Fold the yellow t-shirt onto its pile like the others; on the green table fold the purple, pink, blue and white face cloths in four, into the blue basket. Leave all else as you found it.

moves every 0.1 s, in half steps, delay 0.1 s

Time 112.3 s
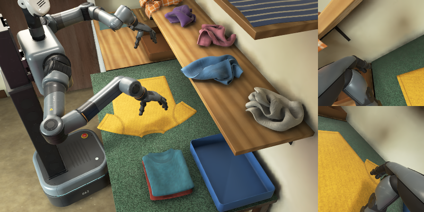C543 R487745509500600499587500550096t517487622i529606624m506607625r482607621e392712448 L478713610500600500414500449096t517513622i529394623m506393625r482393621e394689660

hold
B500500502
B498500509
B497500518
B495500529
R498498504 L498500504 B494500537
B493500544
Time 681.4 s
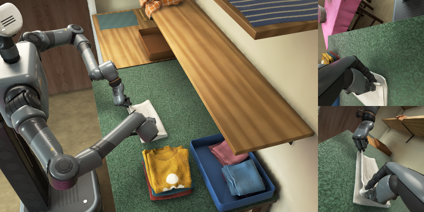C543 R481757480497598519506481598000t516537624i524552625m506545564r486542557e419699389 L457757534557577528513458590000t514458624i524446626m506455564r486457557e381699611

Rt502488500i502516500m500499508r500499508 Lt503517499i501486499m500500509r500502508
Rt501489501i501513500m500500505 Lt501515500r500501505
Rt500496500i500503499r500500502 Lt500506500i500497499r500500502
Rm500500501 Lr500500501
Rt500501500 Li500501500
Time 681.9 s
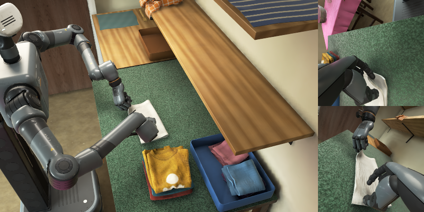C543 R481757480498598519506481598014t517525623i525568625m506544574r487541566e419699389 L457757534557577528513458590015t517475623i525432624m506456575r487460566e381699611

Lt500499500
R499500497 L498500499
R499500491498500499500 L490500498
R498500484 L480500496
R497500481496500500500 L476500495
R497500481 L476500495
R497500481497500501500 L476500495
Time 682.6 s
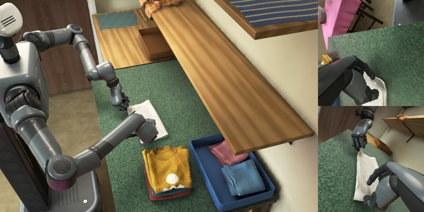C543 R480757477498598518506483598014t517526624i525568625m506544575r487541566e418697388 L453757533557577528513458590013t517474623i525433624m506456575r487460567e380699612

R497502481496500500500 L476500495
R499502480 L476500495
R499500482 L478500495
R498500488497502501500 L486498497
hold
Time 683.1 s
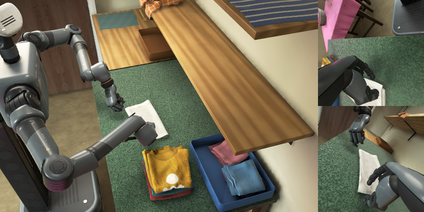C543 R480758472498599515506485599014t517526624i525568625m506544575r487541566e416695386 L447757532558577528513458590013t517474623i525433624m506456575r487460567e377700613

R500500500500500500500
hold
hold
R491482494497500497500t500496500i500503500 L504492500494492504500t500504500i500496500
R483464489493498495500t500491500i501509500e488456482 L507486503489486511500t500509500i501491500
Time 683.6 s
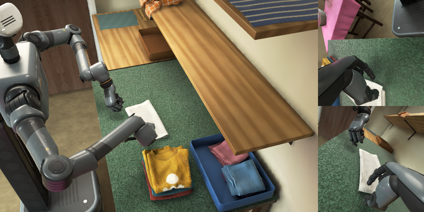C543 R479757471497599514507486599014t517525624i525568625m506544575r487541566e415695386 L446757532557577528512459590013t517474623i525433624m506456575r487460567e377700613

R478456485493498495500t500491500 L509484506486484514500
R480454485493500495500 L511482505486484514500
R481456484493500495500t500497500 L513482505487484512500
R482460482494498493500 L513484505485484511500
R483472474 L520490508482480512500
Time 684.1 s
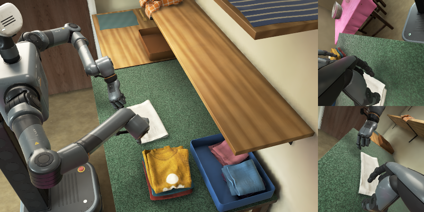C543 R474745467503600508505492600027t517516624i526577625m506544575r487541566e411682381 L449753533543587525502472596026t517483623i526424624m506456575r487460567e378698613

R486484464497500497500 L529496509479478513500
R491490458497500497500 L533498509479478515500
R492492456497500497500 L533498509479478513500
R489492457497498497500 L532498511479478513500
R489490459495498496500 L531498513479478513500
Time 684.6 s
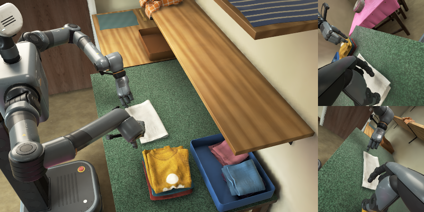C543 R471741456507600505504495600028t517516624i526577625m506544575r487541566e404669378 L456752535527595514484490598027t517483623i526424624m506456575r487460567e378698613

R489488459495500496500 L534498512478478512500
R489490457497500497500 L532500511478478512500
R489490457497500497500 L532500511479478513500
R489490457497500497500 L532498511479478513500
R489490457497500497500 L532498511479478513500e506504496
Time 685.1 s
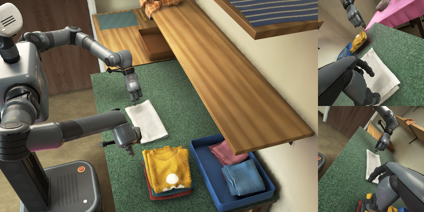C543 R468738444512599501504498600028t517516624i526577625m506544575r487541566e397650382 L465752537513599498463507593027t517483623i526424624m506456575r487460567e379701612

R491490459497500497500 L530498512480478511500e506502496
R495494476 L519498508489486506500
R499498493 L506500502
R501500498500500500500 L500502500500500500500
hold
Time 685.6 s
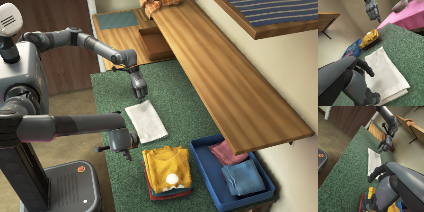C543 R467736438514599500504500600028t517516624i526577625m506544575r487541566e394642385 L470752539507599488451514586027t517483623i526424624m506456575r487460567e380701611

L498500499
hold
L500502500
L500508500
L499512502
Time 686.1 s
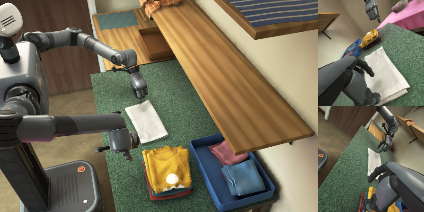C543 R467736438514599500504500600028t517516624i526577625m506544575r487541566e394642385 L470752539507599488451514586027t517483623i526424624m506456575r487460567e380702611

L499514502
L499516502
L499518502
L499518502
L499518502
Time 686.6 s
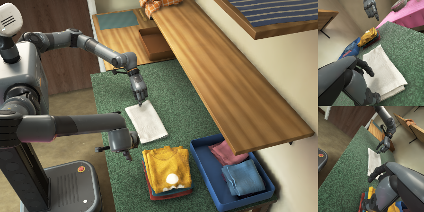C543 R467736438514599500504500600028t517516624i526577625m506544575r487541566e394642385 L470757539507599488451514586027t517483623i526424624m506456575r487460567e380703610

L498516504
L498516504
L499516502
L499516502
L499514502
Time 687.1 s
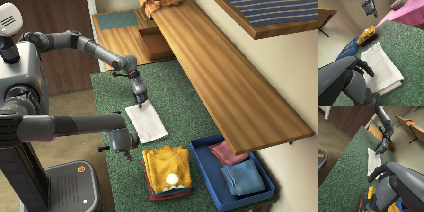C543 R467736438514599500504500600028t517516624i526577625m506544575r487541566e394642385 L469761540507599488451514586027t517483623i526424624m506456575r487460567e379705610

L500510500
hold
L500500500
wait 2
L500502500
L500504500
hold
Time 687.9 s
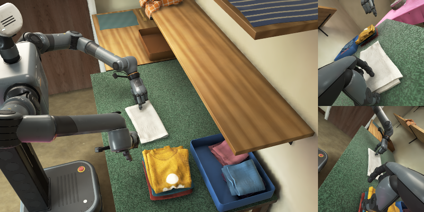C543 R467736438514599500504500600028t517516624i526577625m506544575r487541566e394642385 L469763540507599488451514586027t517483623i526424624m506456575r487460567e379706609

hold
hold
L500502500
L500504500
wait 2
L502504496t500495500i500504500
L502504494
L503502493i500504500
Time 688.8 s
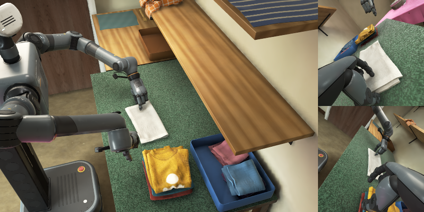C543 R467736438514599500504500600028t517516624i526577625m506544575r487541566e394642385 L470764540507599488451514586027t517484623i526425624m506456575r487460567e379707609

R500500500 L505502493t500495500i499504500
L505502493t500496500
L503502493t500496500i500503500
L503502493t500496500i499503500
L506500491t501495500i500503500
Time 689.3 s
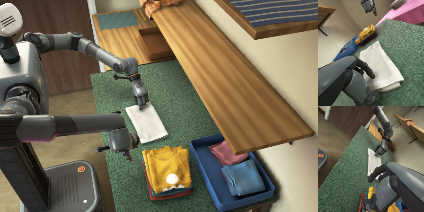C543 R467736438514599500504500600028t517516624i526577625m506544575r487541566e394642385 L470764538507599488451514586019t516479624i526431624m506456575r487460567e381707608

Li500503501
Lt500495500i500503501
Lt500495500i500504500
Li500506500
Lt500495500i499506500
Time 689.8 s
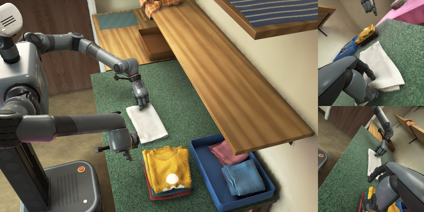C543 R467736438514599500504500600028t517516624i526577625m506544575r487541566e394642385 L471764537507599488451514586010t517473624i525436625m506456575r487460567e381707607

Lt500495500i500506500
Lt500495500i499507499
Lt500495500i499508499
Lt500494499i499508499
Lt500494500i499508499
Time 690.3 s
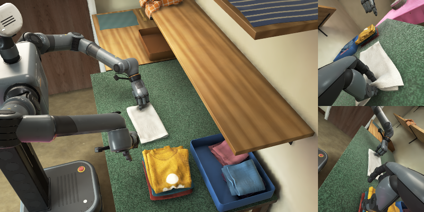C543 R467736437514599500504500600028t517516624i526577625m506544575r487541566e394642385 L471764537507599488451514586002t517468624i524442626m506456575r487460567e381707607

Lt501493500i500503499
Lt501493499
Lt501492498i499511497m500500499
Lt502487495i499518494m500500497r500500498
Lt502482493i498523491r500500497
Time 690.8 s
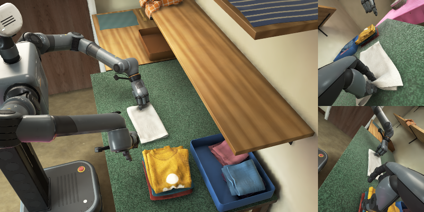C543 R467736438514599500504500600028t517516624i526577625m506544575r487541566e394642385 L471764537507599488451514586000t516464625i524442627m506456575r487460567e381707607

Li498522491m500500497
Lm500500497r500500497
Lm500500497r500500497
L501496498m500500497
L502486490m500500497r500500497
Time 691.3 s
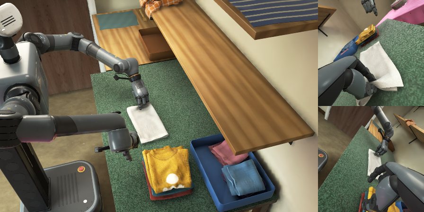C543 R467736437514599500504500600028t517516624i526577625m506544575r487541566e394642385 L471763537507599488451514586000t516464624i524445626m506456569r487460562e381707607

L504478484m500500497
L506474485m500500497r500499497
L506472485m500500497
L505474483r500499498
L505474483m500499498r500499498
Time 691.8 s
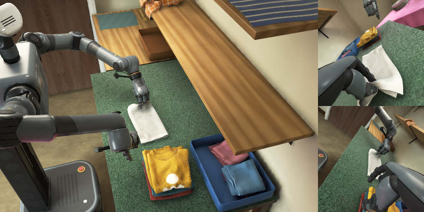C543 R467736438514599500504500600028t517516624i526577625m506544575r487541566e394642385 L473757533507599488451514586000t516464624i524446626m506456565r487459558e384706607

L506474485r500499499
L508476480r500499499
L509478471
L511478468r500499500
L512480466
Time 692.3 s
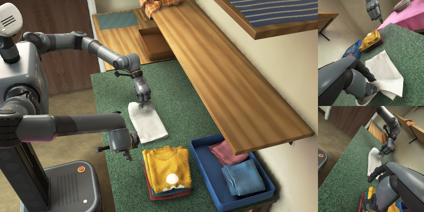C543 R467736438514599500504500600028t517516624i526577625m506544575r487541566e394642385 L475751527507599488451514586000t516464624i524446626m506455563r486458556e388704605

L514480467e523488486
L511480468
L511478468
L512478466
L510484476
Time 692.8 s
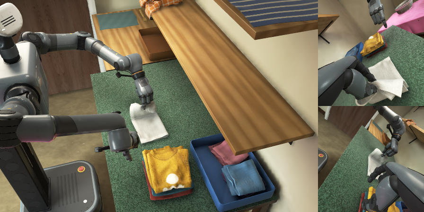C543 R467736438514599500504500600028t517516624i526577625m506544575r487541566e394642385 L478745518507599488451514586000t516464624i524446626m506455563r486457557e394702600

hold
L500498500
hold
hold
hold
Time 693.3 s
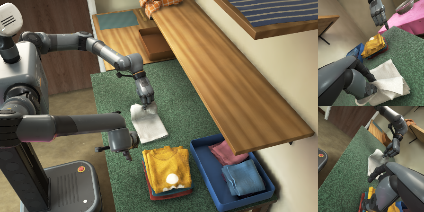C543 R467736438514599500504500600028t517516624i526577625m506544575r487541566e394642385 L479743515507599488451514586000t516464624i524446626m506455563r486457557e396701598

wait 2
L506504485
L512506470
L513506462
L514506465
L512506464
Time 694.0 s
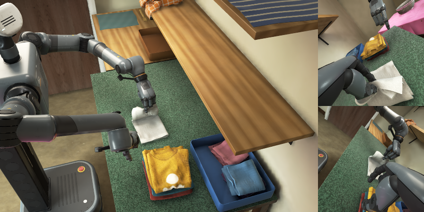C543 R467736438514599500504500600028t517516624i526577625m506544575r487541566e394642385 L481745510507599488451514586000t516464624i524446626m506455563r486457557e399702594

L512508466
L512512470
L511516472
L509520473
L508522475
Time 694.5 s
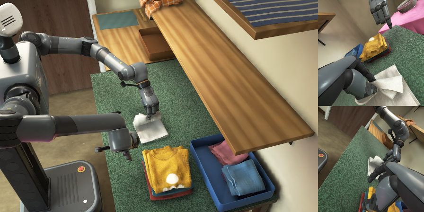C543 R467736438514599500504500600028t517516624i526577625m506544575r487541566e394642385 L485748501507599488451514586000t516464624i524446626m506455563r486457557e404704586

L508520475
L510520476
L510520476
L508520475
L504512484
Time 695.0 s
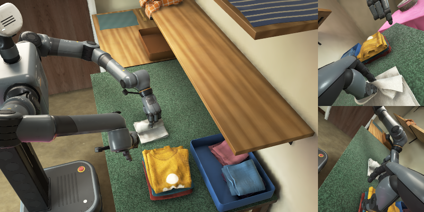C543 R467736438514599500504500600028t517516624i526577625m506544575r487541566e394642385 L488754494507599488451514586000t516464624i524446626m506455563r486457557e407706580

hold
hold
hold
hold
L501500498504500502500
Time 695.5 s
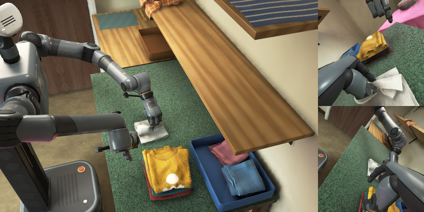C543 R467736438514599500504500600028t517516624i526577625m506544575r487541566e394642385 L488755493507599488451514586000t516464624i524446626m506455563r486457557e407707578

L502502496509500506500t502488496i499513495m500501503r500501502
L502502496510500506500t501501499i500496500m500502507r500501505
L502502494509500504500t501509499i501485500m500501507r500502509
L504502491507500503500t501510500i501486499m500500506r500502507
L504502484507502505500t501510500i501488498m500499506r500501505
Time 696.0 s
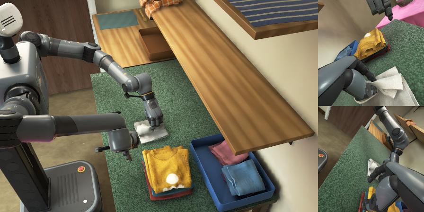C543 R467736438514599500504500600028t517516624i526577625m506544575r487541566e394642385 L489756492503600495451506587001t516467623i524442626m506457569r487459562e410704574

L506500481507500503500t500504500i500496499
L506500481506500502500i500500499
L505500483506500502500i500502500
L505500483504500502500
L506502481504500502500
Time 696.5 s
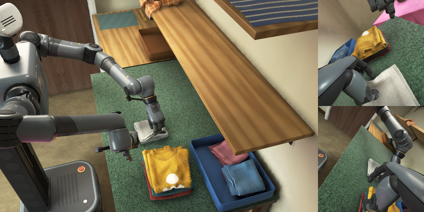C543 R467736437514599500504500600028t517516624i526577625m506544575r487541566e394642385 L490756487500600501451499587014t516475623i525432624m506456575r487460566e413702567

L506500481
L508498480502500501500
L508500481502500501500
L506500479502500501500
L506500479502500501500
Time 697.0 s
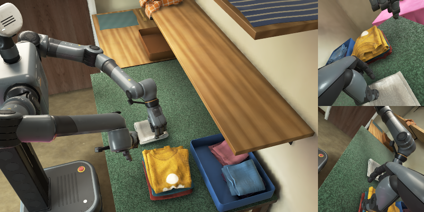C543 R467736438514599500504500600028t517516624i526577625m506544575r487541566e394642385 L492756482499600503451497587014t516475623i525433624m506456575r487460566e415700560

L506500479502500501500
L506498481502500501500
L505484487
L503472493e505482498
L500468494e508476501
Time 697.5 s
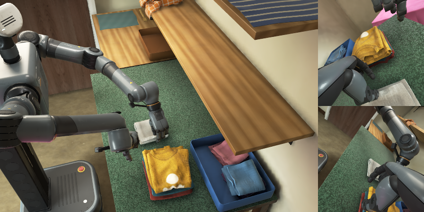C543 R467736437514599500504500600028t517516624i526577625m506544575r487541566e394642385 L494755477498600505451495587014t516475623i525433624m506456575r487460566e416698553

L502468494e505482498
L502480496
hold
hold
hold
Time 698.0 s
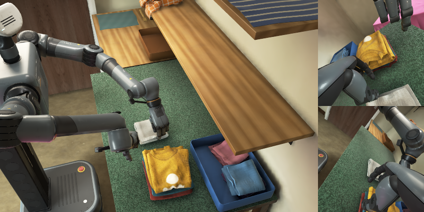C543 R467736437514599500504500600028t517516624i526577625m506544575r487541566e394642385 L494749475498600505451495587014t516475623i525433624m506456575r487460566e417695553

L491488518498498499500
L483474532496498498500
L480468539496498498500
L478470538496498498500
L478472538496498498500
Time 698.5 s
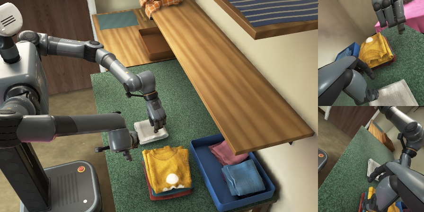C543 R467736438514599500504500600028t517516624i526577625m506544575r487541566e394642385 L491743482499600502450498586014t516475623i525433624m506456575r487460566e416695562

L479472541496496498500
L474480554494494498500
R500500506 L466490568494494500500e465508581
R506502533497496501500 L463496576494492500500e458506582
R513504559494494504500 L462496577494492500500
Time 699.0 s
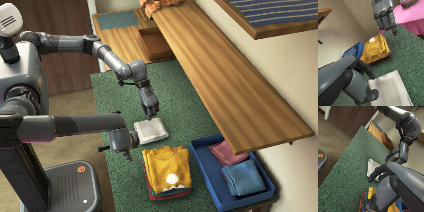C543 R467737439514599500503500600028t517516624i526577625m506544575r487541566e394642385 L483738497502600497445503584014t516475623i525433624m506456575r487460566e410697581

R514504571494494504500 L463496576494492500500
R516504571497494503500 L465496574494492500500
R519502570496494500500 L463494576494492500500
R519502570496494500500 L463496576494492500500
R517502574495494502500 L465496576494492500500
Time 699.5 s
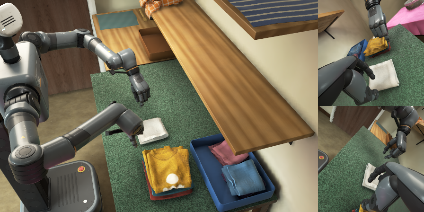C543 R471738458510599496497504600028t517516624i526577625m506544575r487541566e403671378 L472737518504600491439509579014t516475623i525433624m506456575r487460566e394699601

R517502574495494502500 L464496578494492500500
R517502574495494502500 L462496577494492500500
R516502573495494502500 L463496576494492500500e428476544
R516502571495494502500 L463496576494492500500
R515504569495494502500 L463496576494492500500
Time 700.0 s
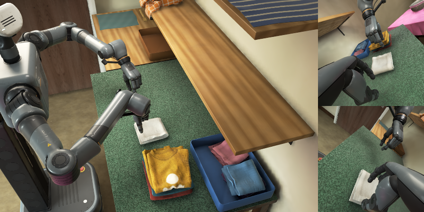C543 R476739478507599491491509599028t517516624i526577625m506544575r487541566e420691388 L462735539507599486433515573014t516475623i525433624m506456575r487460566e374696616

R511510558497496503500 L463494576494492500500
R509514547497498501500 L463494576494492498500
R509516541497498501500 L464496574494492498500
R508518538497498501500 L466496568496494500500
R510518539496498500500 L480498544497496501500
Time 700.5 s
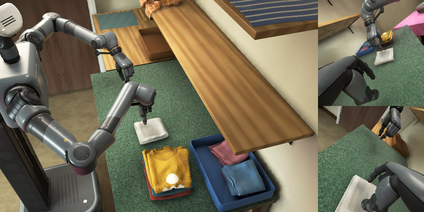C543 R479742492505599488488513598028t517516624i526577625m506544575r487541566e432698402 L451734559510598481428521566014t516475623i525433624m506456575r487460566e352686623

R509518541496496500500 L494500515
R509518541497496501500
R509518541497498501500e521502539
R509516541497498501500e520502541
R506514537497498501500
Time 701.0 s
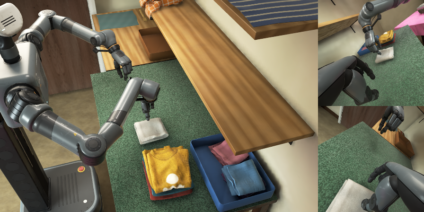C543 R482747504504599484485516598028t517516624i526577625m506544575r487541566e438701413 L450734563510598480427521565014t516475623i525433624m506456575r487460566e347683624

R504510523497498501500
hold
hold
hold
hold
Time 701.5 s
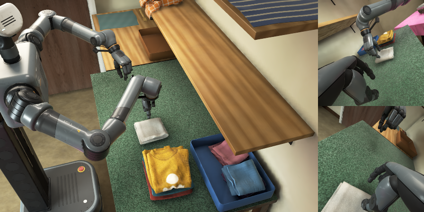C543 R482749508503598483484517597028t517516624i526577625m506544575r487541566e440701419 L450734563510598480427521565014t516475623i525433624m506456575r487460566e347683624

hold
R500502500
R500506500
R501510498
R501512498
R501514498
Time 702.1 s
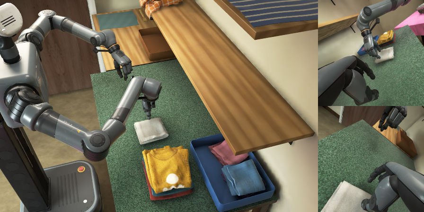C543 R483751507503598483484517597028t517516624i526577625m506544575r487541566e440702419 L450734563510598480427521565014t516475623i525433624m506456575r487460566e347683624

R501516498
R501516498
R502516496
R502516496
R501516498
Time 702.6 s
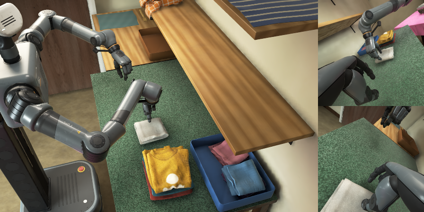C543 R483755507503598483484517597028t517516624i526577625m506544575r487541566e439704419 L450734563510598480427521565014t516475623i525433624m506456575r487460566e347683624

R501516498
R501518498
R499518497
R499516497
R501514498
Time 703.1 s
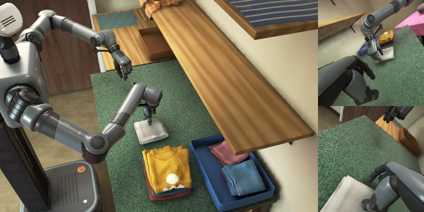C543 R483760506503598483484518597028t517516624i526577625m506544575r487541566e439705419 L450734563510598480427521565014t516475623i525433624m506456575r487460566e347683624

R503512499
R501510498
R501508498
hold
hold
